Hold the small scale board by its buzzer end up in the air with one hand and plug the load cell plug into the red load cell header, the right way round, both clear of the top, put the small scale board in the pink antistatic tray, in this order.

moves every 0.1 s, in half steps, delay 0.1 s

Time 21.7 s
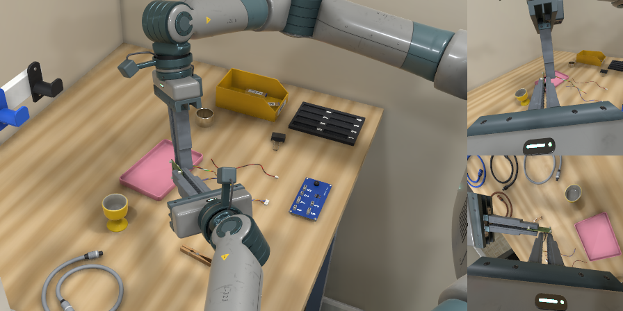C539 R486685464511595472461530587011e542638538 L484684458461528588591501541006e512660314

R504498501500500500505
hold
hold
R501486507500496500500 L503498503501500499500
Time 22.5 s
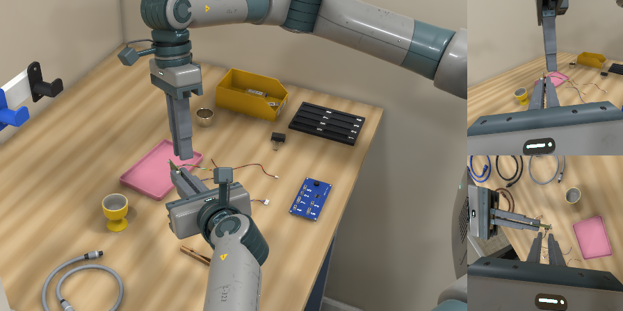C539 R485677468510596472447529580016e542634539 L483684459461528588590490543006e512662315

R484476527494410537500 L487508541539482411500
R481488524495404538500 L482510542541480404500
R481496521497402540500 L484508544541480402500
R484502518498402538500 L484506544541480402500
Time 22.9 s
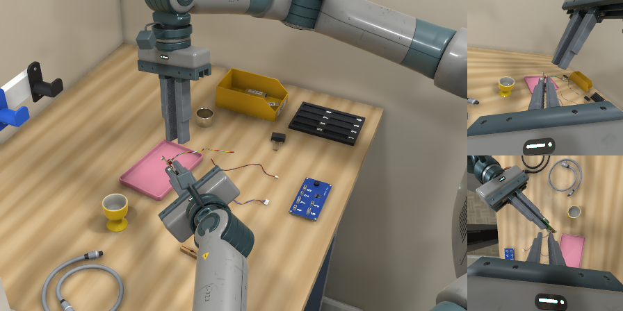C539 R482674472504596473409515539016e543635541 L480686466466527590564437543006e511671321

R484508515499402540500 L484506544540480400500
R486514511501408535500 L485506542537482406500
R489522505501426530500 L488506534529486424500
R493524501501448521500 L493504524519490448500
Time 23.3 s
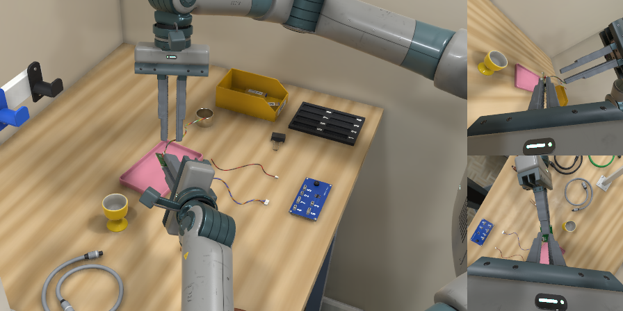C539 R479677474498596473401495488016e544638542 L478687473470525592517406530006e511680327

R499516499501472513500 L497500511510494470500
hold
R501500499
R501500499500498500500
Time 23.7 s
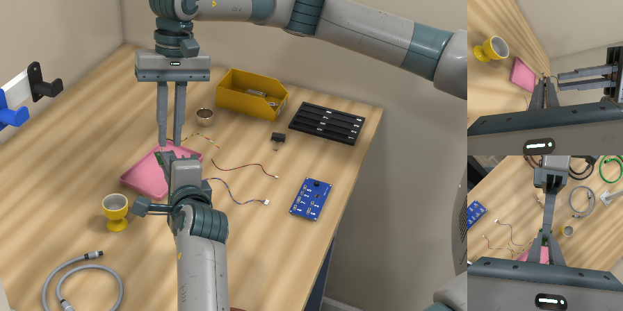C539 R479679474496596474404489476016e544640543 L477687474471524593504404526006e512682329

hold
hold
R503498500
hold
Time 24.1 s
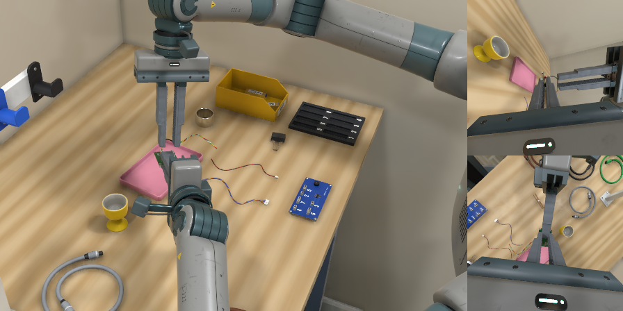C539 R478679474496596473404490475016e544640542 L477687474471524593504404526006e512682329

hold
hold
R503498500500500500540
hold
hold
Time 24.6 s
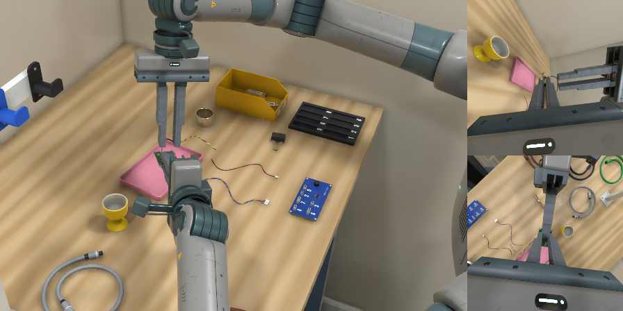C539 R478679474496596473404490475040e544640542 L477687474471524593504404526006e512682329

hold
hold
R501506499
R500522494501498501500
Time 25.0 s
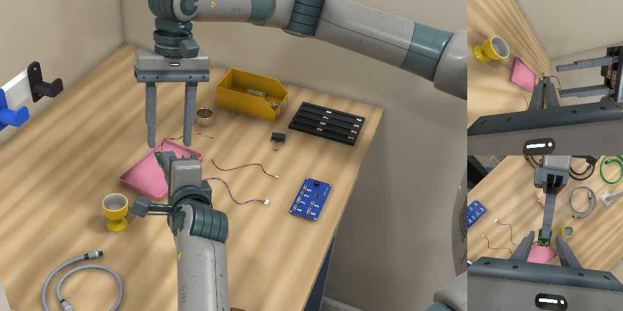C539 R478679474496596473404490475056e544640542 L477687474471524593504404526006e512682329

R499536490
R499546487
R500542489
R500532492
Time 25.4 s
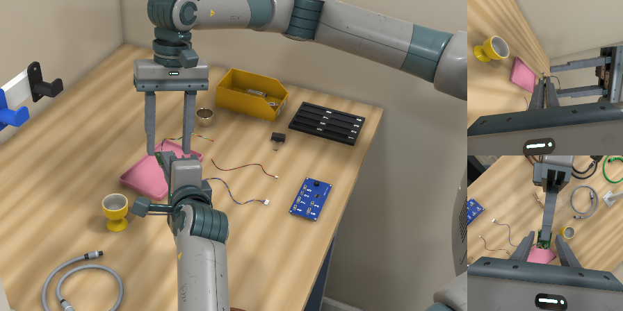C539 R478685472496596474404489474056e544644542 L477687474471524593504404526006e512682329

R502518493
R503508497
hold
hold
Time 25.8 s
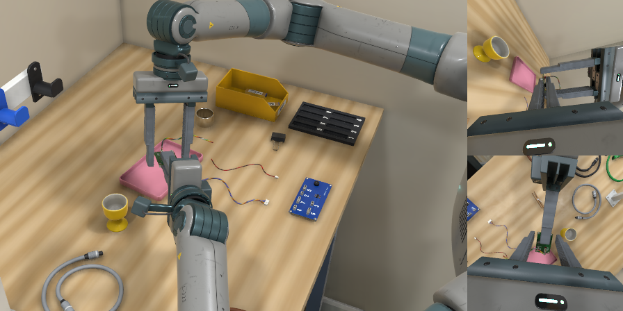C539 R478688471496596474404489474056e543645542 L477687474471524593504404526006e512682329

R503498500500500500460
R503498500500500500460
R503498500500500500460
R501498501500500500490
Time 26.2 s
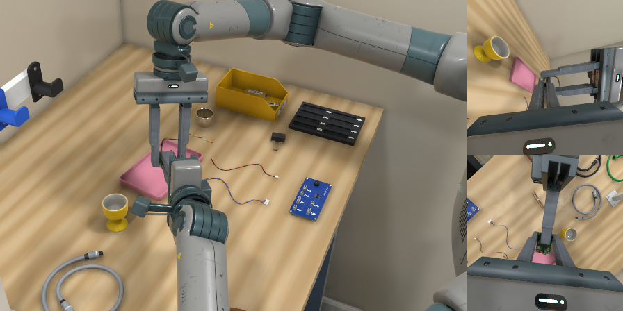C539 R478689471496597474404490474039e543645542 L477687474471524593504404526006e512682329

R501498501500500500490
R501498501500500500490
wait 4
L504498501500500500516
hold
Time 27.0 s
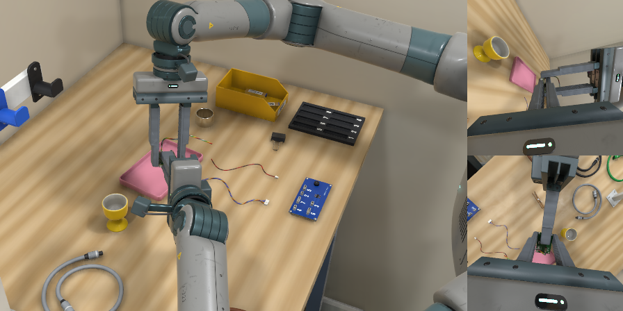C539 R478689471497597474404490474039e543645541 L477687474471524593504404526020e512682329

L503498500
hold
R500504506 L504496490
R492526535510498499500 L515484452
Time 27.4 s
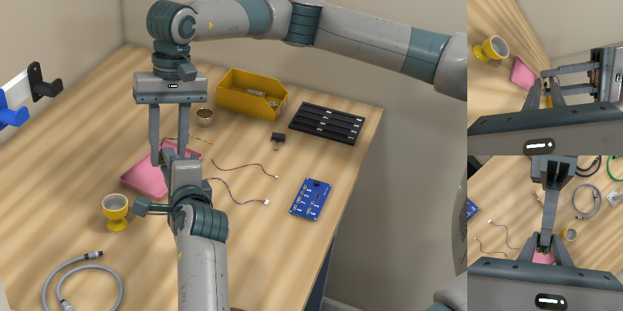C539 R478689471497597474404490474039e543645541 L477687474471524593503404526022e512682329

R482552568521498499500 L524472413
R477574592533496496500 L524462399
R477588600538496496500 L518462410e531454414
R479594602535496496500 L511472442
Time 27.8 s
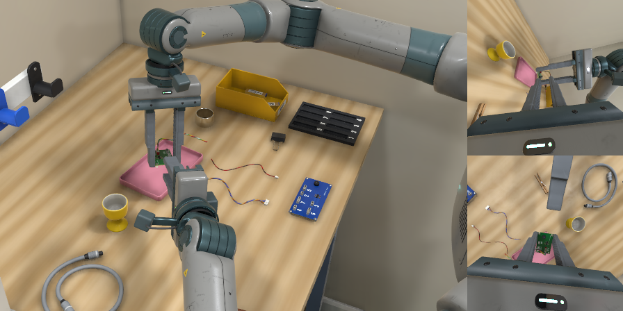C539 R474699484499599488404496471039e543647541 L480682460471524593504404526022e516676315

R482596596525496498500
R488582568516498499500
R495562538
R500534514
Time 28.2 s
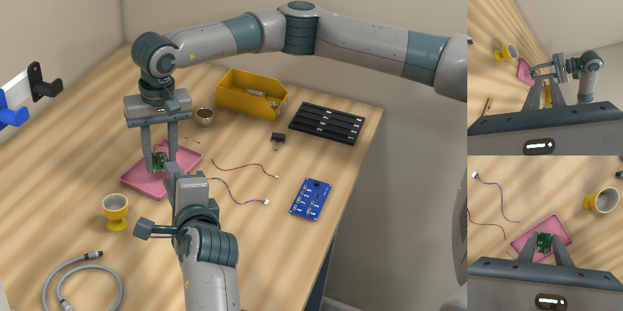C539 R471714496501600500405501470039e544651541 L480681456471524593503404526022e518674311

hold
hold
hold
hold
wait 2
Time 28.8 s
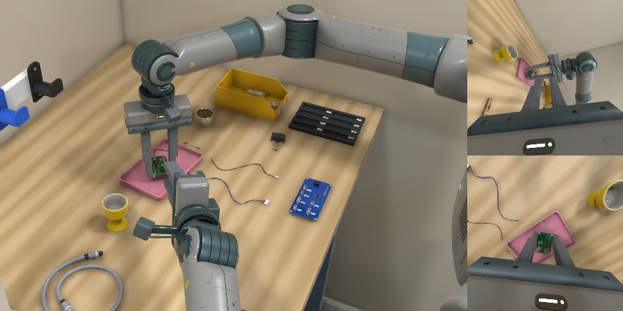C539 R471716497500600500405500470039e544652541 L480681456471524593503404526022e518674311

hold
R504498501
hold
hold
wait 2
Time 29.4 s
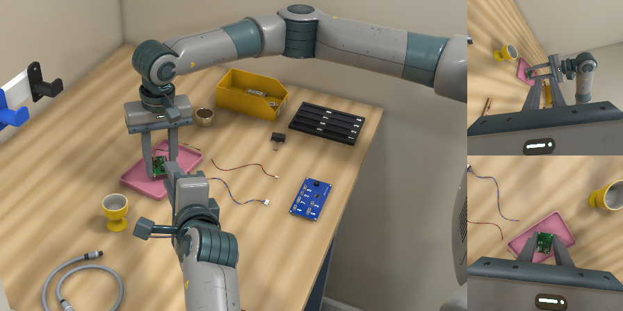C539 R471716497500600500405500470039e544652542 L480681456471524593503404526022e518674311

R500498503
R497502503
R493504504
R494508503
R499508501
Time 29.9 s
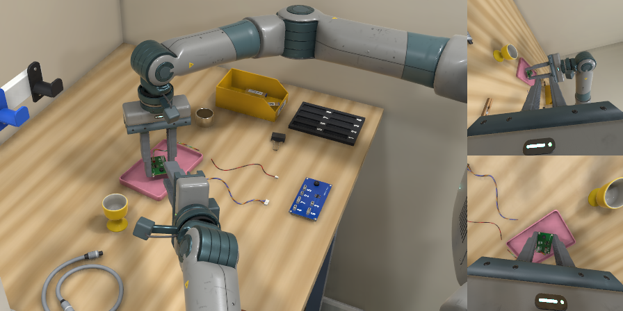C539 R470717497500600500405500470039e543653541 L480681456471524593503404526022e518674311

R501510501
R503510500
R503508500
R503506500
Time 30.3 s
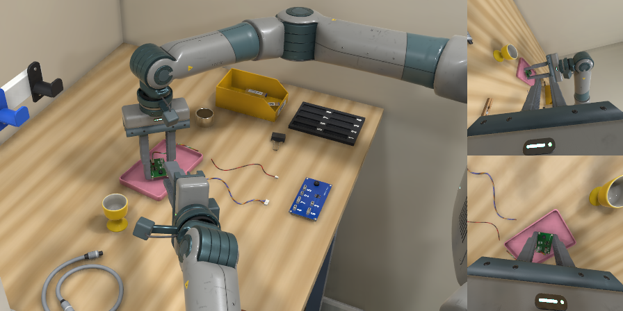C539 R470719497500600500405500470039e543654541 L480681456471524593503404526022e518674311

R503504500
R501504501
R501504501
R503504500
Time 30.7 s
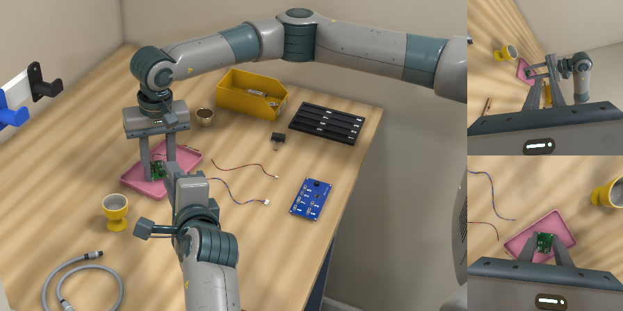C539 R470720497500600500405500470039e543654541 L480681456471524593504404526022e518674311

R503498500
hold
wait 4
R503498500500500500515
hold
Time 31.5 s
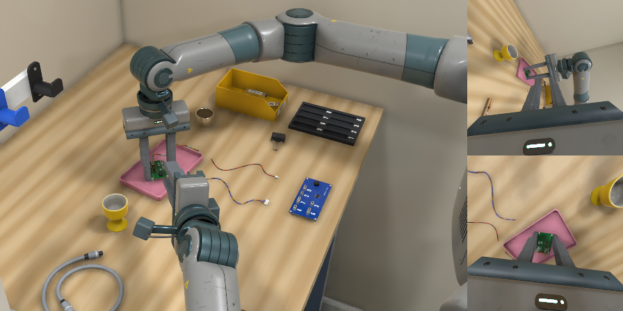C539 R470720497500600500405500470053e543654541 L480681456471524593503404526022e518674311

hold
R504468501499500501500
R506422500
R518384493
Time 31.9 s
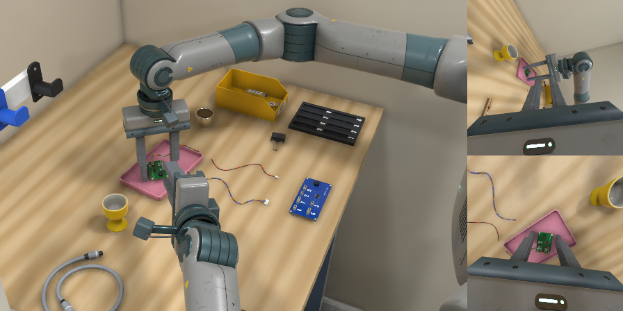C539 R470713497500600500405500470054e544652541 L480681456471524593503404526022e518674311

R538368485
R548384481
R545414484
R531450489
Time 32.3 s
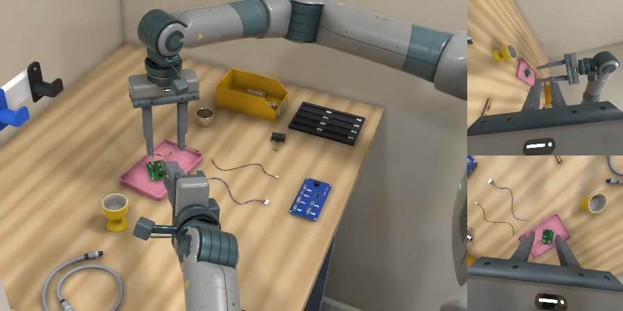C539 R476696495499600500405499470054e545642544 L480681456471524593504404526022e518674311

R517476495
hold
hold
hold
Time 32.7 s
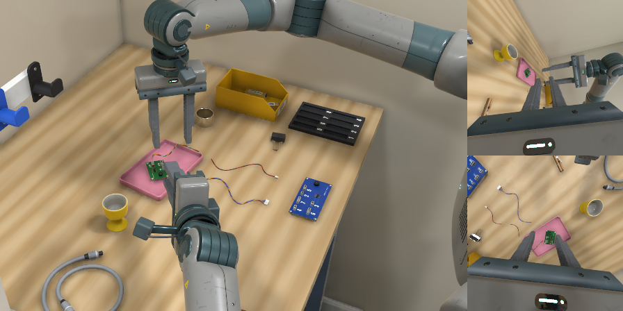C539 R478694494500600500405500470054e546641545 L480681456471524593503404526022e518674311

hold
hold
R503498500
hold
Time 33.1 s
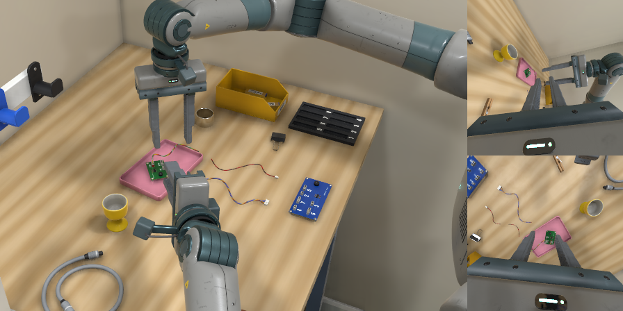C539 R478694494500600500405500470054e545641545 L480681456471524593503404526022e518674311

hold
hold
hold
hold
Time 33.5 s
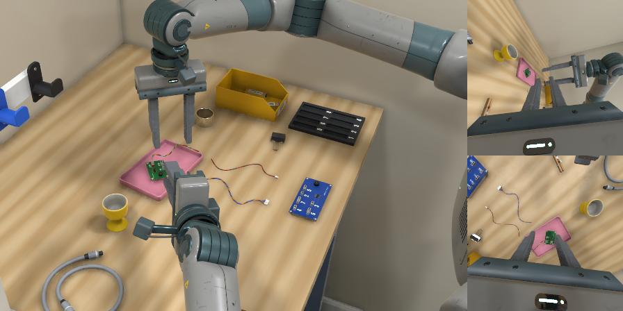C539 R478694494500600500405500470054e545641544 L480681456471524593503404526022e518674311

done
